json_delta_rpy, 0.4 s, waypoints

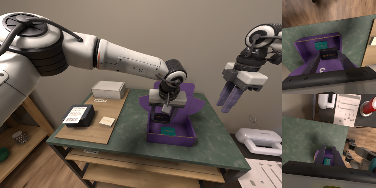R 538 -276 1081, 0 0 -100, -100 -3 0, 30. L 516 -32 1002, 25 1 -97, -3 100 0, 73. Base. Camera 157 13 1374, 81 12 -57, 15 -99 0

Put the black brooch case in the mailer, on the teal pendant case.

{"right": {"position": {"x": 0.3, "y": -0.2, "z": 0.6}, "rotation": {"roll": 0.1, "pitch": 0.0, "yaw": 0.0}}, "left": {"position": {"x": 0.8, "y": -42.6, "z": -61.5}, "rotation": {"roll": -0.4, "pitch": -0.5, "yaw": -0.2}, "grip": 0.53}, "base": {"forward": 0.2, "left": -0.2, "turn_left": 0.0}}
